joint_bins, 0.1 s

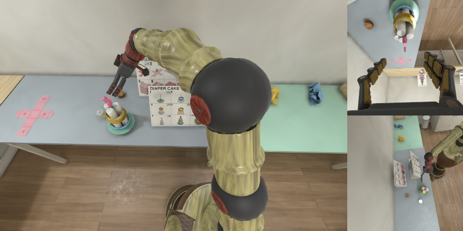R joints -48 31 -8 89 -138 -54 98, 407 649 1277, -19 59 -78, -95 -32 -1, 100. Torso joints 305. Base. Camera 41 221 1781, 49 17 -85, 33 -94 0

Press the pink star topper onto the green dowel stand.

done
